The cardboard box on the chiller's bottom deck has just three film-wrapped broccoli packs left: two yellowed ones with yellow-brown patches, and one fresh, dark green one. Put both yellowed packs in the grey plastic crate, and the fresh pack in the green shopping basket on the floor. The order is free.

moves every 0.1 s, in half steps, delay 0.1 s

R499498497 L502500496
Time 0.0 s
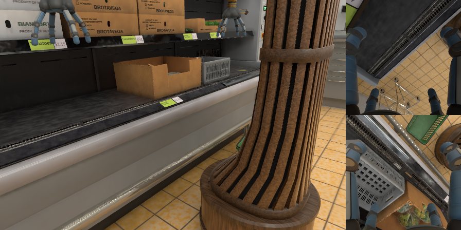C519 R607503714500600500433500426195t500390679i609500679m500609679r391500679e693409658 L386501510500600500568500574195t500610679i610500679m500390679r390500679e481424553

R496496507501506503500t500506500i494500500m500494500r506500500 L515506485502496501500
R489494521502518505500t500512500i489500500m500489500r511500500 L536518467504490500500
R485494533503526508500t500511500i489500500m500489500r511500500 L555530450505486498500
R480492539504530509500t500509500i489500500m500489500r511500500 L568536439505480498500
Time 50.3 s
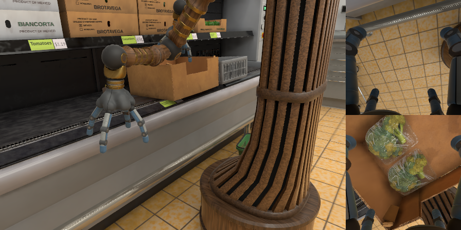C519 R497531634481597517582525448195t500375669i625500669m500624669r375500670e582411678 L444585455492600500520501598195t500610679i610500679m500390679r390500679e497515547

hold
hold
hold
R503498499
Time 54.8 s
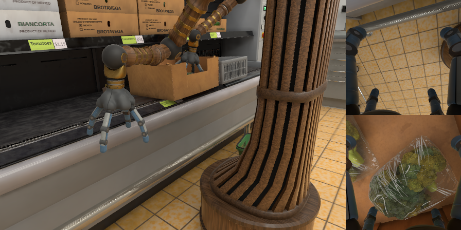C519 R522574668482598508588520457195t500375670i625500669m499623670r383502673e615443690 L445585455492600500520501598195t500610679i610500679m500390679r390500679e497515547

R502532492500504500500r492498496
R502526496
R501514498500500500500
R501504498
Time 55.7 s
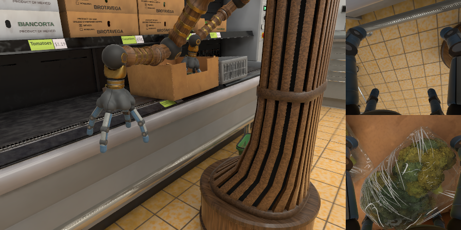C519 R522580667482598508587520456195t500379672i624500670m500622671r377500671e614448689 L445585455492600500520501598195t500610679i610500679m500390679r390500679e497515547

Rt500502502i500499500m500497503r505500503
Rt500503502m500497503r504500503
Rt500504502i501500499m500495503r505500503
Rm500499501r505500503
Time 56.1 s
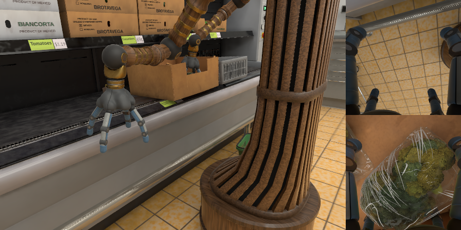C519 R522580668482598508587520456195t500383675i622500671m500619674r383500675e614448689 L445585455492600500520501598195t500610679i610500679m500390679r390500679e497515547

Rt500503502m500499500r505500503
Rt500503501r500501500
Rt500503501r499500499
Rt500502501
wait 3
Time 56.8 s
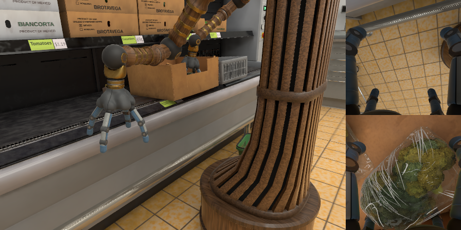C519 R522580667482598508587520456195t500390678i623500671m500619674r384500676e614448689 L445585455492600500520501598195t500610679i610500679m500390679r390500679e497515547

Rt500501500r499500500
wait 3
Rt500499500
Rt500503500i488500505m500486505r514500505
Rt500516504i469500511m500467510r534500509
Rt500530505i450500511m500447510r553500508
Rt500531504i445501510m500442508r557501505
Rt500521502i445504510m499445506
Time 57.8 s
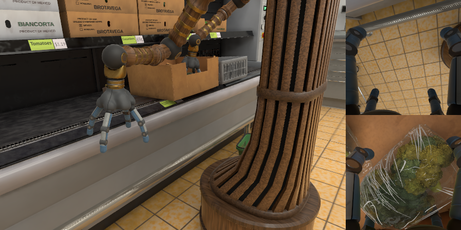C519 R523580667482598508588519456177t500413683i619495672m501609678r396494679e614448689 L445585455492600500520501598195t500610679i610500679m500390679r390500679e497515547

Ri445507510m498448505
Rm498448505
Rr552508505
hold
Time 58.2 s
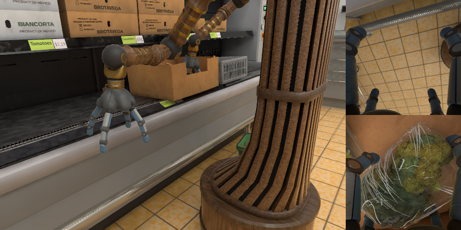C519 R523580667482598508588519456169t500419684i619493672m502607678r396492679e614448689 L445585455492600500520501598195t500610679i610500679m500390679r390500679e497515547

hold
R499474502503508499500
R500448504506514497500
R500436504508516497500
R502428505508516497500
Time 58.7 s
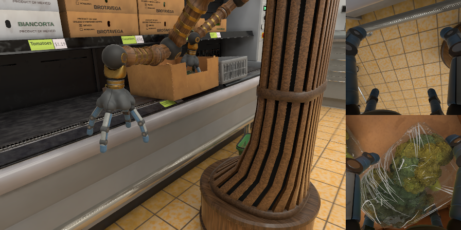C519 R522575668484598511585519451169t500419684i619493672m502607678r397492679e613445690 L445585456492600500520501598195t500610679i610500679m500390679r390500679e497515547

R504414509509520496500e482442500
R504402513510526494500i445508510
R505398516511530492500
R511396522511532492500
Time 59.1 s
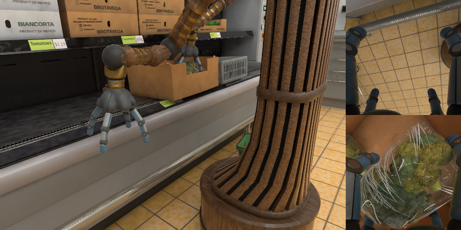C519 R523557671489597520577521439169t500419684i619493672m502607678r396492679e612432690 L445585455492600500520501598195t500610679i610500679m500390679r390500679e497516547

R517402527510532494500
R526408536510534494500e501440494
R536420544509534496500e512446495
R544434550506534497500r552509505e529456497
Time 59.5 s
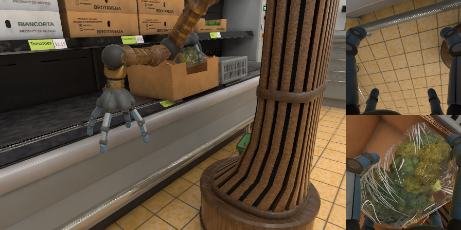C519 R528534679501596530558524422169t500419684i619493672m502607678r396492679e615415689 L444585455492600500520501598195t500610679i610500679m500390679r390500679e497514547

R554448557503536499500e546468499
R559458565504536502500e550474499
R565468570503534504500e557478498
R569476570501534503500e564490499
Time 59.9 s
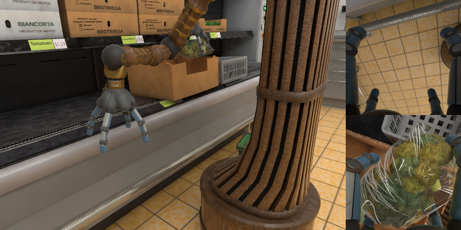C519 R539525691508595531537526411169t500419684i619493672m502607678r396492679e624410689 L445585455492600500520501598195t500610679i610500679m500390679r390500679e497515547

R573484572501534503500i445509510e562496498
R573490572501534503500e558496497
R573494572500534504500e554506497
R572498574500534504500e552508496
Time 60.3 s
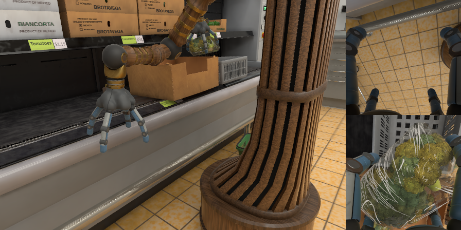C519 R555522707513595528511527404169t500419684i619493672m502607678r397492679e639408688 L445585455492600500520501598195t500610679i610500679m500390679r390500679e497515547

R575502573501534503500e545512496
R575506573501534503500e540514496
R573508572500534504500e536514496
R572508569502532505500i444509510
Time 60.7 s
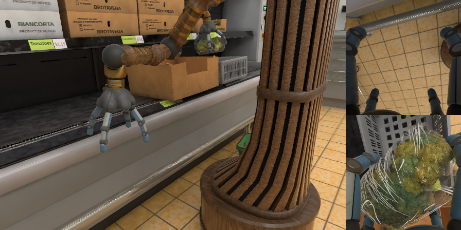C519 R574524726517596523481526405169t500419684i619493672m502607678r397492679e654411686 L445585456492600500520501598195t500610679i610500679m500390679r390500679e497515547

R572508569503532504500
R574510570501532503500e523524499
R571512571501532503500e516522499
R571512571504532502500e513526500
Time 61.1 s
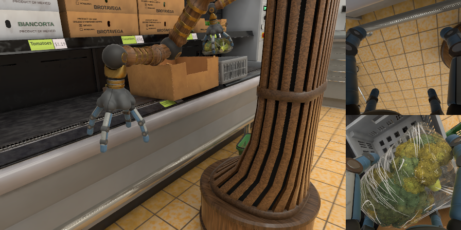C519 R588527740519596518460525412169t500419684i619493672m502607678r397492679e660414686 L445585456492600500520501598195t500610679i610500679m500390679r390500679e497515547

R568512565504532502500e511530501
R562510559503528504500e508530502
R547504545502520501500e498522504
R529500526502514501500e493516505
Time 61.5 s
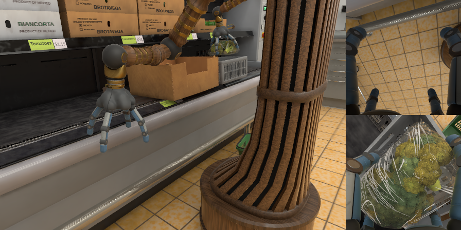C519 R603532755521597514439524424169t500419684i619493672m502607678r397492679e664420685 L445585456492600500520501598195t500610679i610500679m500390679r390500679e497515547

R511496510
R504492502r552510505
Ri444510510
hold
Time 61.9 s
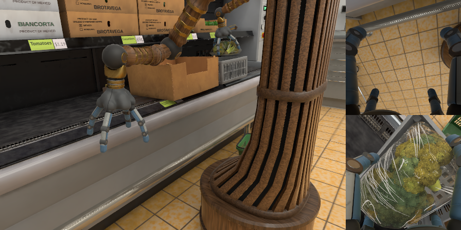C519 R607532760521597513435524428169t500419684i619493672m502607678r397492679e664422685 L445585456492600500520501598195t500610679i610500679m500390679r390500679e497515547

R500494496
hold
R500508496
R500534496
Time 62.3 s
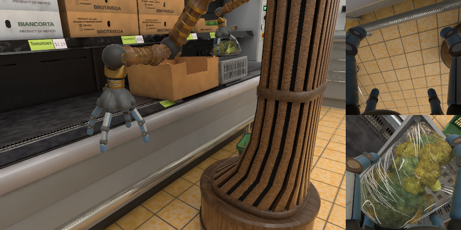C519 R607533760521597514435524428169t500419684i619493672m502607678r397492679e664422685 L445585456492600500520501598195t500610679i610500679m500390679r390500679e497515547

R500558496e485542508
R500572496e477548509 Le501500503
R502574496e479550509
R500574496e478554507
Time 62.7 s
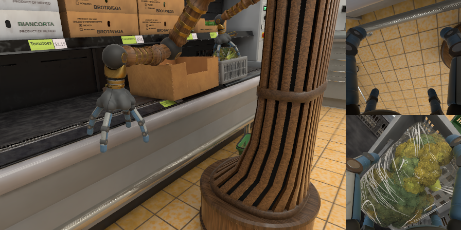C519 R608550759521597513435524428169t500419684i619493672m502607678r397492679e661433687 L445585456492600500520501598195t500610679i610500679m500390679r390500679e497515547

R501570494e482556504
R501568494e480556503
R503562495e478546502
R500548496
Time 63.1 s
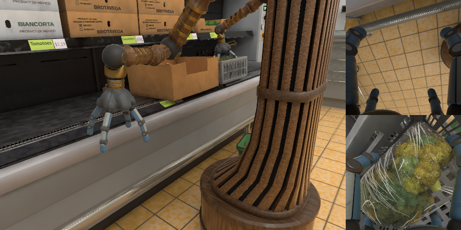C519 R608565759521597513435524428169t500419684i619493672m502607678r397492679e659442687 L445585456492600500520501598195t500610679i610500679m500390679r390500679e497515547

R500536496
R503530495
R503526495
R502524496
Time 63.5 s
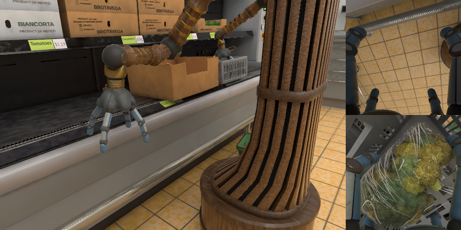C519 R608575759521597513435524428169t500419684i619493672m502607678r397492679e656450687 L445585456492600500520501598195t500610679i610500679m500390679r390500679e497515547

R500516496
hold
R499494497
Ri444511510
hold
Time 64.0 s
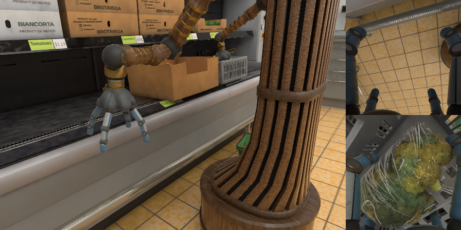C519 R608578758521597513435524428169t500419684i619493672m502607678r397492679e655452687 L445585456492600500520501598195t500610679i610500679m500390679r390500679e497515547

hold
hold
R497492496r552511505
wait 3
R500498496t500504500i472504509m499474506r526504506
Rt500499500i500500501m500500501r500500501
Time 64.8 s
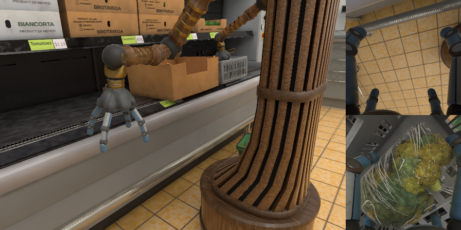C519 R608578758521597513435524428169t500419684i619493672m502607678r397493679e655452687 L445585456492600500520501598195t500610679i610500679m500390679r390500679e497515547

R499498497i501500499m500501500r499500500
R499494497t500499500i501500499m500501500
R497470496t500498501i500500499m499501501r500500501e497480505
R494440495t500497501i502500498m499502500r499500501e506458505
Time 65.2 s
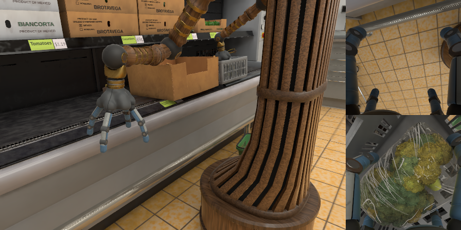C519 R608578758521597513435524428173t500417684i622493671m502610678r393492678e655453687 L445585455492600500520501598195t500610679i610500679m500390679r390500679e497515547

R489414492t500479496i509503494m499507496r490503497e512442504
R486402488t500473493i510505495m499507496r490505496e509442505
R483396489t500475492i507505496r492506496e508440502
R481398488498502499500t500488495i499504500m499500500r498504499e504442502
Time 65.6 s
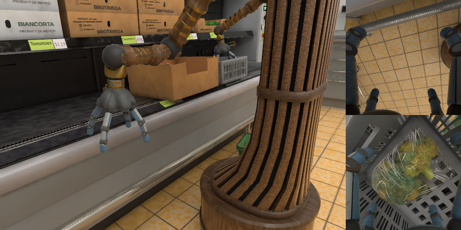C519 R605561757521597514435525428195t500398681i628496667m501615676r387495677e659440687 L445585455492600500520501598195t500610679i610500679m500390679r390500679e497515547

R474406477497506501500t500490495i503502498m499504498r495503497e501442498
R463418463498512504500t500489493i508501496m499508495r491502494e496452500
R451438443496520507500i507500497e496464498
R440456428495526509500i502500499m500505496e494476499
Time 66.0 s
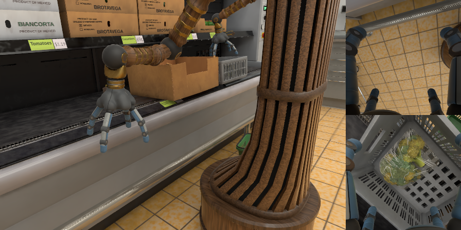C519 R598539751520597513430523433195t500379672i635500663m500622672r378500672e661424687 L445585456492600500520501598195t500610679i610500679m500390679r390500679e497515547

R437468422497528510500i497500501e487486502
R435470421497528510500t500499499i495500502e487488502
R435472421495528509500i495500502e482492504
R433474420495530509500i496500502e479496505
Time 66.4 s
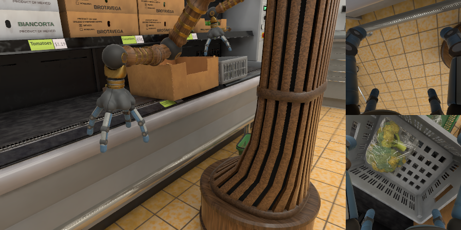C519 R584532734515599508415517449195t500376669i632500665m500625669r375500669e659420687 L445585456492600500520501598195t500610679i610500679m500390679r390500679e497515547

R431478421495530509500i496500503e477498506
R431480421497528510500i496500503e472494506
R432484419498528508500i496500503e469498507
R432486419498528508500e467502507
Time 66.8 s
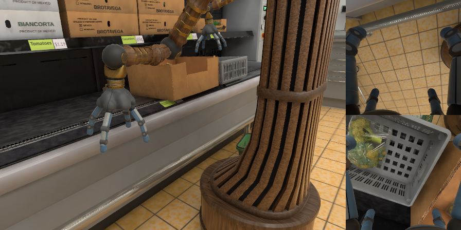C519 R570528719510599504406511467195t500375669i628500667m500625669r375500669e656418687 L445585456492600500520501598195t500610679i610500679m500390679r390500679e497515547

R431488421498528508500e460502508
R431492421499528506500e455502508
R432496419499526506500e451506508
R433498420501526507500e446512508
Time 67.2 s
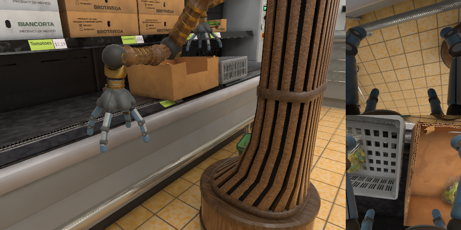C519 R555526702506600502401506489195t500375669i625500669m500625669r375500669e647417689 L445585455492600500520501598195t500610679i610500679m500390679r390500679e497515547

R433500420501528507500e444512507
R432502419501528507500e438512506
R432504419501528507500e435512504
R431506421503528508500e431514502
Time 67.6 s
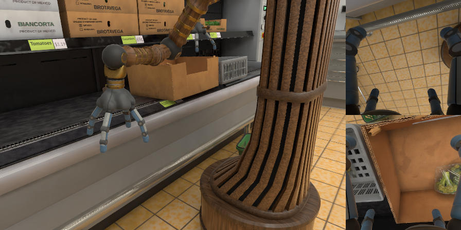C519 R539527684501600503401501511195t500375669i625500669m500625669r375500669e635419690 L445585455492600500520501598195t500610679i610500679m500390679r390500679e497515547

R433508420503528508500e434520501
R433510422502528510500e433520499
R432512424503528511500e426522495
R433512422503526511500e425524492
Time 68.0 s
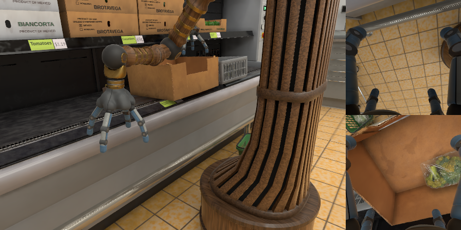C519 R523529667496600505406495533195t500375669i625500669m500625669r375500669e620422690 L445585455492600500520501598195t500610679i610500679m500390679r390500679e497515547

R430514423502526513500e422526489
R431516425502528513500
R434514432503526511500
R440512437503524511500e425528479
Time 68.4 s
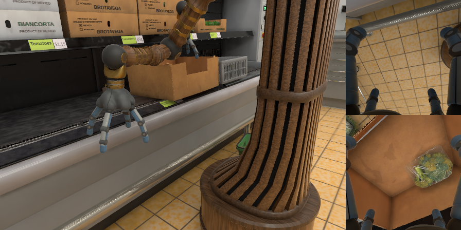C519 R507532651490599509416487553195t500375669i625500669m500625669r375500669e602427688 L444585455492600500520501598195t500610679i610500679m500390679r390500679e497515547

R454508454503518508500e442518481 Le500500500
R471506469502512505500e464516488
R487502486e485512494
R499496497501500503500e496502500
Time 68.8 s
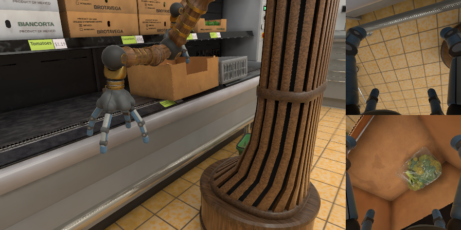C519 R496535640487598513426482564195t500375669i625500669m500625669r375500669e589432684 L445585455492600500520501598195t500610679i610500679m500390679r390500679e497515547

R504500500e502502501 Le499502502
hold
hold
hold
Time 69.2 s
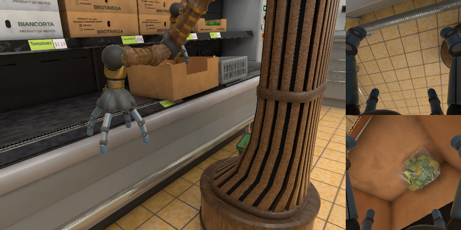C519 R496535640486598513426481564195t500375669i625500669m500625669r375500669e589432684 L445585455492600500520501598195t500610679i610500679m500390679r390500679e497515547

hold
R504500502
hold
hold
hold
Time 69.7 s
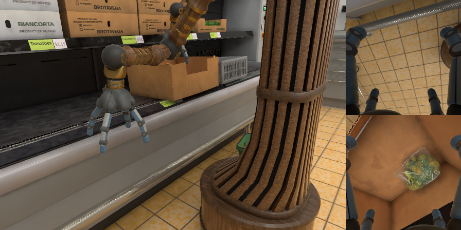C519 R496535640486598513426481564195t500375669i625500669m500625669r375500669e589432684 L444585455492600500520501598195t500610679i610500679m500390679r390500679e497515547

R488524510500498500500
R474552520
R463568528500496500500e472544488
R458572532502496501500e470546484
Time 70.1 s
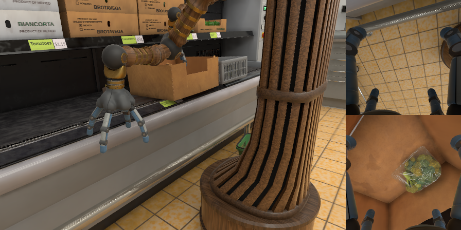C519 R492543643486598513425481563195t500375669i625500669m500625669r375500669e587436683 L445585455492600500520501598195t500610679i610500679m500390679r390500679e497515547

R456568536502498501500e471550482
R455560538502498501500e472546481
R457556539e470542480
R459550535e470536480
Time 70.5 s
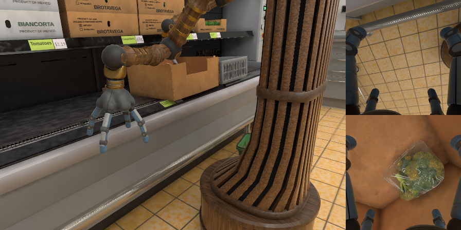C519 R481558652486598513424481562195t500375669i625500669m500625669r375500669e581446679 L444585455492600500520501598195t500610679i610500679m500390679r390500679e497514547

R474546525e482538484
R486542513e487532486
R495540504e489528487
R500542500e497530489
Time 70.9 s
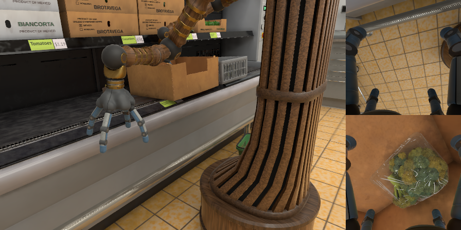C519 R476568657486598513424481562195t500375669i625500669m500625669r375500669e576453676 L444585455492600500520501598195t500610679i610500679m500390679r390500679e497515547

R503540499e498532490
R506540497e494526490
R518524487
R532506474
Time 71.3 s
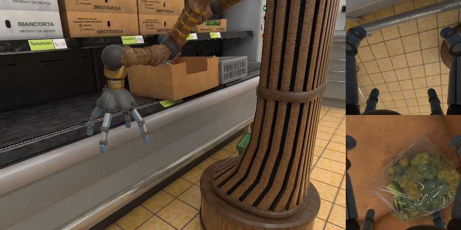C519 R476577656486598513424481562195t500375669i625500669m500625669r375500669e575459674 L444585455492600500520501598195t500610679i610500679m500390679r390500679e497515547

R540498467
R543498466m500496502
R537498468m500494503e514498507
R528500476m500493503e507498504
